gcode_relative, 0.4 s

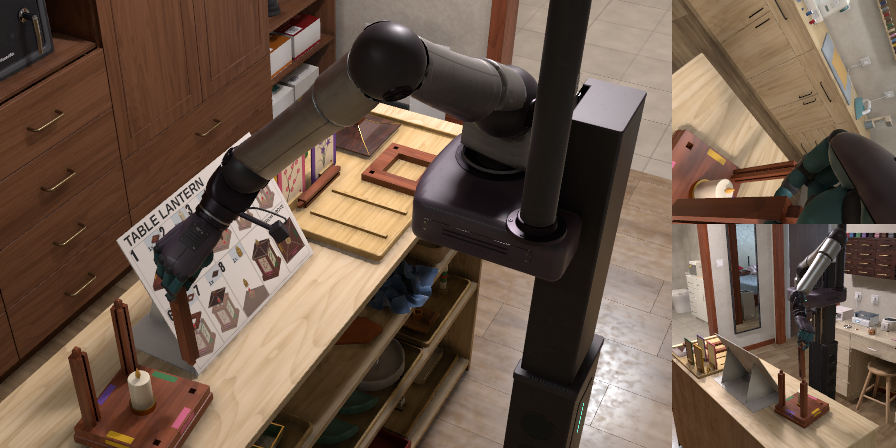R 444 391 1133, 39 -1 -92, 5 100 1, 8, tips 16 30 124, 15 61 126, 6 44 63, -10 42 56, -22 42 51. Base. Camera -353 1294 2148, 39 -70 -60, -87 -49 0

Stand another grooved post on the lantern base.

G91 G1 X-11.9 Y80.4 Z-31.6 A0.0 B-0.4 C6.1 S0.0
